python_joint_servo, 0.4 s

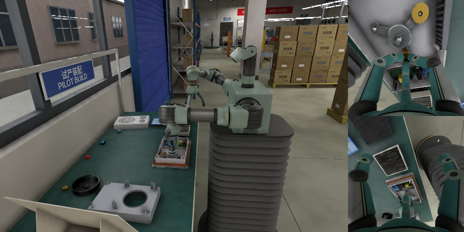R joints 101 75 -80 133 -120 128 65, 324 -343 1044, 1 0 -100, -63 78 0, 142, tips 0 -82 147, 71 41 146, -71 41 146. L joints 91 4 -106 96 -116 88 79, 431 -55 871, 0 0 -100, 97 24 0, 11, tips 0 13 146, 12 -7 146, -11 -7 146. Torso joints 359. Base. Camera 257 1142 1545, 13 -92 -36, -99 -12 -3
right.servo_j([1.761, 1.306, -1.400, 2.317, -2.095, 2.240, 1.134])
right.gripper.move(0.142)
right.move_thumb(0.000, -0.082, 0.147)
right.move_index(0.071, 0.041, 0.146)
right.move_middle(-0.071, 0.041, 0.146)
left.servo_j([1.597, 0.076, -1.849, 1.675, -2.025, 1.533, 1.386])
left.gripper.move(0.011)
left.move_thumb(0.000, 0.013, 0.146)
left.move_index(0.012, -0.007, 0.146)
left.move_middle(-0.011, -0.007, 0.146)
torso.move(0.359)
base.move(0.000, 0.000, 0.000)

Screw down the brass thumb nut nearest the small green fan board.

right.servo_j([1.762, 1.305, -1.401, 2.312, -2.096, 2.240, 1.129])
right.move_thumb(0.000, -0.082, 0.146)
left.servo_j([1.650, 0.046, -1.957, 1.662, -1.920, 1.399, 0.424])
left.gripper.move(0.000)
left.move_thumb(0.000, -0.002, 0.138)
left.move_index(-0.008, 0.005, 0.133)
left.move_middle(0.009, 0.005, 0.133)
